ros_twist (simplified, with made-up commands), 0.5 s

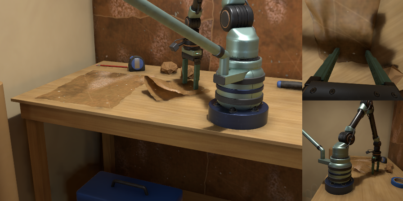R 332 -123 835, 4 -1 -100, 98 -21 4, 68. Camera -701 888 1259, 74 -59 -32, -62 -78 -1

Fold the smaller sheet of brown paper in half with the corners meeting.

twist: {linear: {x: 0.003, y: -0.001, z: 0.000}, angular: {x: 0.01, y: 0.01, z: 0.00}}
gripper: {position: 0.069}
